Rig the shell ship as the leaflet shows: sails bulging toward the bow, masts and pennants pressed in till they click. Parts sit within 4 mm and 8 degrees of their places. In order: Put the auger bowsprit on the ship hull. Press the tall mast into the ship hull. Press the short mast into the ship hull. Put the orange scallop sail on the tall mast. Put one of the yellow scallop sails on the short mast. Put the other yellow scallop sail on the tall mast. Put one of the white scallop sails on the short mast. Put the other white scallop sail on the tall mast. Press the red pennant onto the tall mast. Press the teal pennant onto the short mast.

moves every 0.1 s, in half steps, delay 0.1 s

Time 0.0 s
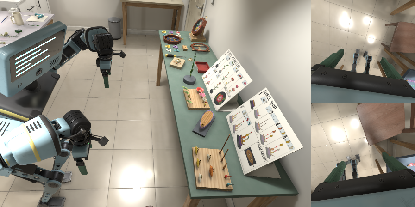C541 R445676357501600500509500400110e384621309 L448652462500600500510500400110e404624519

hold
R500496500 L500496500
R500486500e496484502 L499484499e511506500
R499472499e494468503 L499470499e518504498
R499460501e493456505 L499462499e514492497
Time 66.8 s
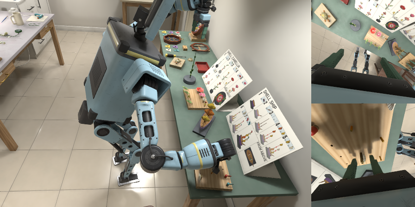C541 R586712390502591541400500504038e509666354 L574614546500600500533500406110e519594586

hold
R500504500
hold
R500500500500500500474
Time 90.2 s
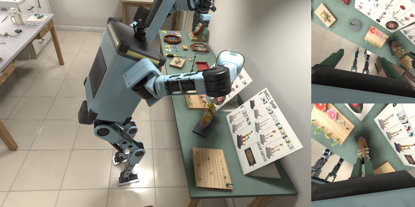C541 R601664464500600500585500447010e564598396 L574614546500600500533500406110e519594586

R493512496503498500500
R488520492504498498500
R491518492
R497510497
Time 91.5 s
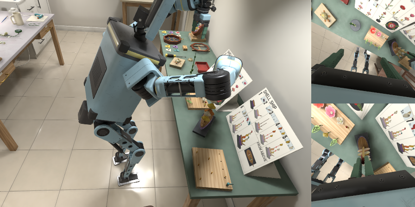C541 R599669462501600502585500448010e564600393 L574614546500600500533500406110e519594586

hold
hold
hold
R500508500
R500514500
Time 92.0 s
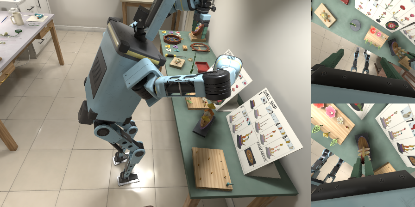C541 R599669463501600502585500448010e564600394 L574614546500600500533500406110e519594586

R500516500
R500516500
R499518499
hold
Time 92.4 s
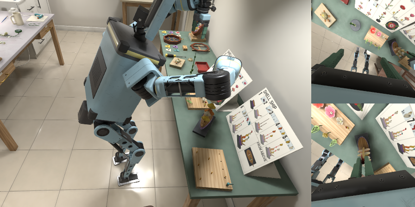C541 R599670463502600502585499448010e564600394 L574614546500600500533500406110e519594586

hold
R499506499
R499498499
hold
hold
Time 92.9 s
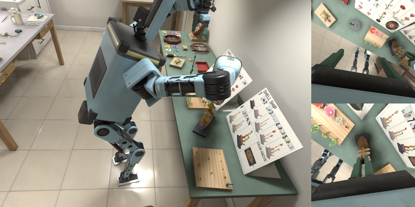C541 R599670462501600501585500448010e564600394 L574614546500600500533500406110e519594586

hold
hold
R500496500500500500518
hold
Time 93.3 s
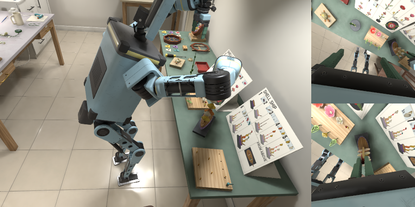C541 R599670462501600501585500448010e564600394 L574614546500600500533500406110e519594586

hold
hold
R500498500
R500478500
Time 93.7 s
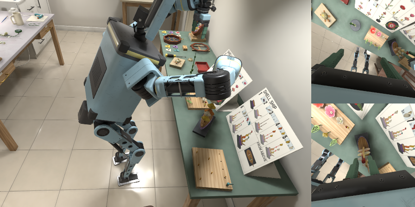C541 R599669462501600501585500448028e564600394 L574614546500600500533500406110e519594586

R500458494500502500500
R501458460500508500500
R501472422500518500500e466516433
R499492401500524500500
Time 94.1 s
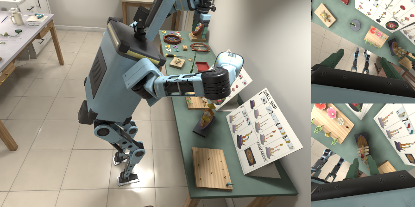C541 R599662457502600501583500444028e559600386 L574614547500600500533500406110e519594586

R500508397499528501500
R500518400499530501500
R501526401499530501500
R503536402499530501500
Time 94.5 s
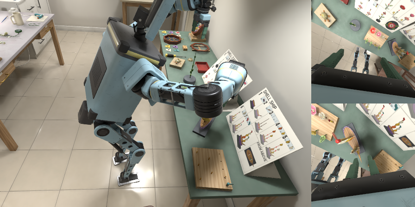C541 R599664434501600501569500427028e549608371 L574614546500600500533500406110e519594586

R504542404499530501500
R503544408499530499500
R503548411499530499500
R505550412499528501500
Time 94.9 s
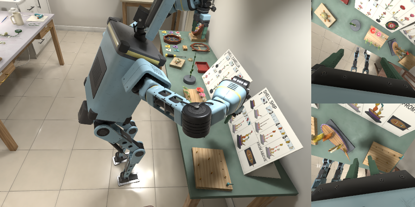C541 R600673413502600501550500414028e540621360 L574614546500600500533500406110e519594586

R505552409499530501500
R506552411497530500500
R505554412497530500500
R505552412500530500500
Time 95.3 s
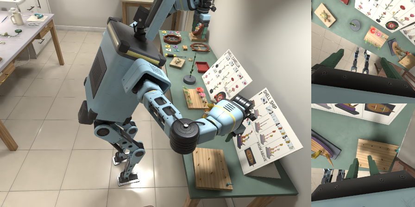C541 R601684393501600500530500405028e532634355 L574614546500600500533500406110e519594586

R505552409500530500500
R506550408497530500500e471532490
R505548409497528500500e477520492
R505548409499524501500
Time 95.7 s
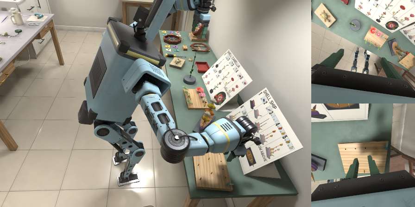C541 R601696373500600500507500400028e526642352 L574614546500600500533500406110e519594586

R506544413500520500500
R504536430499512499500
R501528452
R502514477
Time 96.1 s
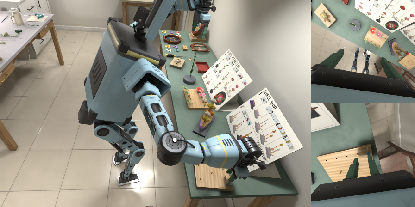C541 R602705356500600499495499400028e525644352 L574614546500600500533500406110e519594586

hold
hold
R500500500
R500504500
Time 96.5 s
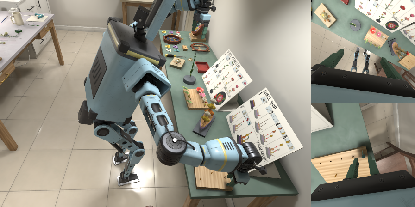C541 R602706355500600499495499400028e525643352 L574614546500600500533500406110e519594586

R500518500
R500532500
R499536499
R499534499
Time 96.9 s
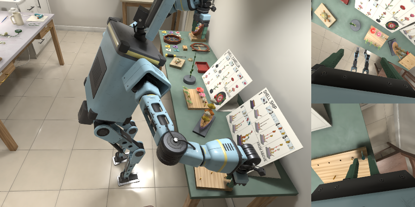C541 R602710355500600499495499400028e526643352 L574614546500600500533500406110e519594586

R500520500
hold
hold
R500500500500500500472
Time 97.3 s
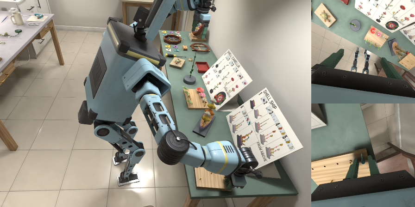C541 R602714355500600499495499400028e526642353 L574614546500600500533500406110e519594586

hold
hold
hold
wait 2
R500490500
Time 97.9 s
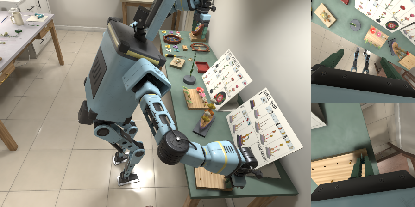C541 R602714355500600499495499400010e527642353 L574614546500600500533500406110e519594586

R500480500
R500470500
R500462506
R497460533500494500500
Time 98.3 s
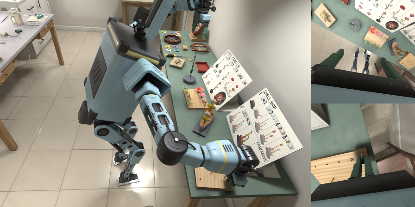C541 R602709355500600499495499400010e525644352 L574614546500600500533500406110e519594586

R494462563500484500500
R494460581500476500500
R491458590501470501500
R490458594501468501500
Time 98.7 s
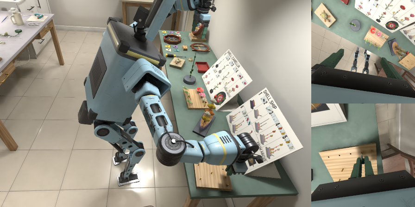C541 R601700369501600499509499400010e525643352 L574614546500600500533500406110e519594586

R490456594501468501500
R490456591501468501500
R490456591501468501500
R490456591501470501500
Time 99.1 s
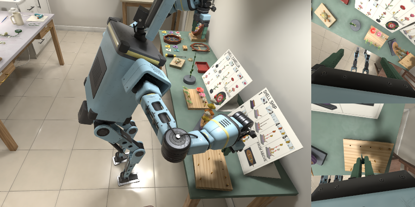C541 R599691389500600499533499406010e531636354 L574614546500600500533500406110e519594586

R490454591501470499500
R491456592501468499500
R491460592501468501500e545444531
R490466594501468501500e547444538
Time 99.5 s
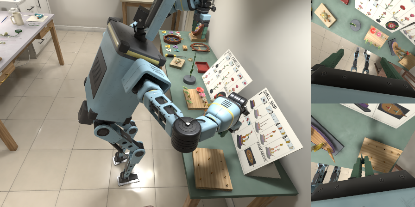C541 R597681409501600499554499416010e540623359 L574614546500600500533500406110e519594586

R490472597501470501500
R489476598501470501500
R489484598501468501500
R489494598501468499500
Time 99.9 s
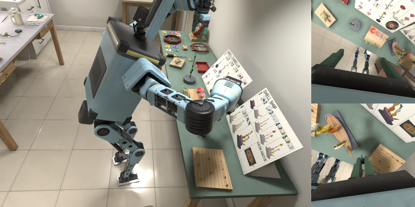C541 R595675431500600500572500431010e551610371 L574614546500600500533500406110e519594587

R488502592501472499500
R490510573501480501500
R494514551501486501500
R498510526
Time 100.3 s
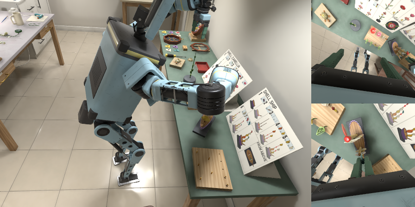C541 R592676449500600500584500446010e559604383 L574614546500600500533500406110e519594587

hold
hold
hold
R497512492501500499500
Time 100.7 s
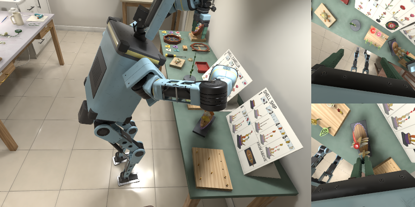C541 R592677451500600500585500447010e559604383 L574614546500600500533500406110e519594587

R494522486503500497500
R494520489
R497512494
R500510500
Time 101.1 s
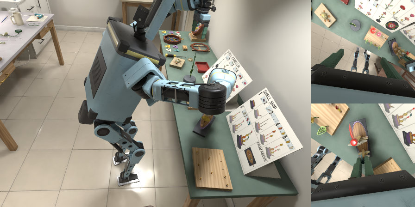C541 R591681449501600501585500447010e558606380 L574614546500600500533500406110e519594587

R500510500
R500506500
hold
R500500500
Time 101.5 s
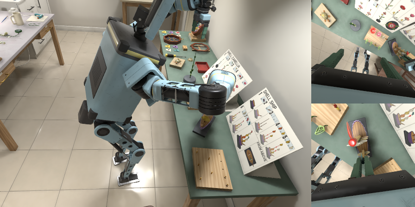C541 R591682449501600501585500447010e558607381 L574614546500600500533500406110e519594587

hold
R500502500
R500508500
R500514500
R500516500
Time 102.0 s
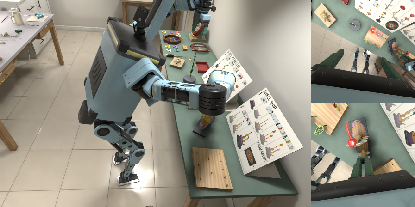C541 R591683449501600501585500447010e559607381 L574614546500600500533500406110e519594587

R500518500e504512501
hold
R500516497
hold
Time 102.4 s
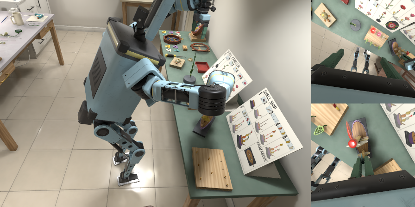C541 R591684449502600501585499447010e559608381 L574614546500600500533500406110e519594586

hold
R500508497
R500500497
R500498500
hold
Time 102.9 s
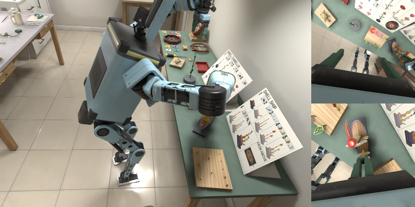C541 R591684449501600501585500447010e559608381 L574614546500600500533500406110e519594586

hold
hold
R500498500500500500518
hold
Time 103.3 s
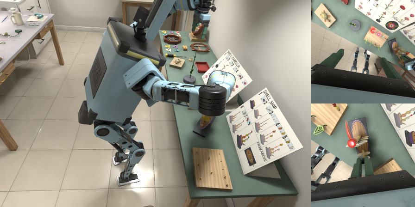C541 R591684449501600501585500447012e559608381 L574614546500600500533500406110e519594586

hold
hold
R500496500
R500476500
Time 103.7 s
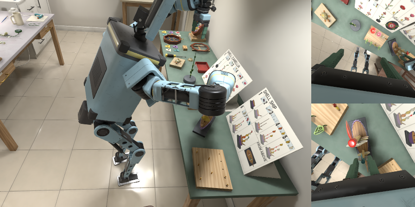C541 R591683449501600501585500447028e559607381 L574614546500600500533500406110e519594586

R497456497500500500518
R477446484
R456448468500500500514
R443458459
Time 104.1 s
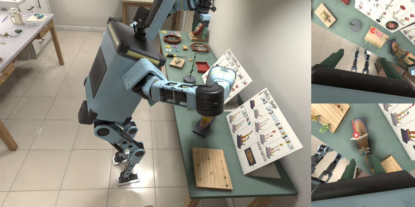C541 R586672445501600501585500447050e553606375 L574614546500600500533500406110e519594586

R440472456
R450482465
R465488476
R482496487
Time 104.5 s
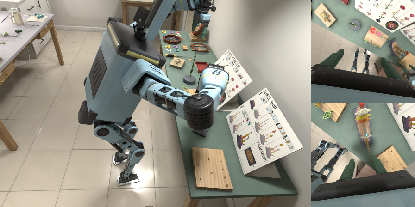C541 R576667438502600501585499447050e544611366 L574614546500600500533500406110e519594586

R494500495
hold
hold
hold
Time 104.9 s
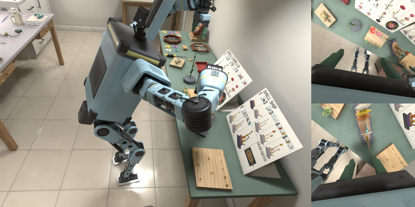C541 R575667437501600501585500447050e544611365 L574614546500600500533500406110e519594586

hold
hold
hold
hold
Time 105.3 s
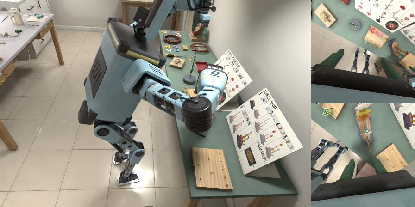C541 R575667437501600501585500447050e544611365 L574614546500600500533500406110e519594586

hold
hold
hold
hold
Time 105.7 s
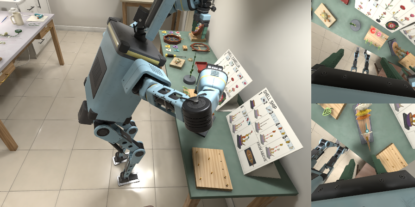C541 R575667437501600501585500447050e544611365 L574614546500600500533500406110e519594586

done
